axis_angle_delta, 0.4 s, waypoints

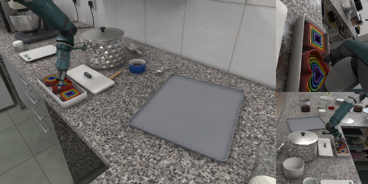R 420 331 44, -29 12 -95, -43 -90 2, 60, tips 15 -5 125, 15 96 126, 7 45 64. Base. Camera 310 -519 498, 43 71 -56, 84 -53 -3

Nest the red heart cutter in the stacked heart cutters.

position: 0.0 0.0 -1.1; rotation: -0.57 0.79 0.22 0.4; gripper: 4.6; thumb: 0.0 0.6 0.1; index: 0.0 -0.1 0.0; middle: 0.0 0.0 0.0
base: -0.1 0.0 0.0
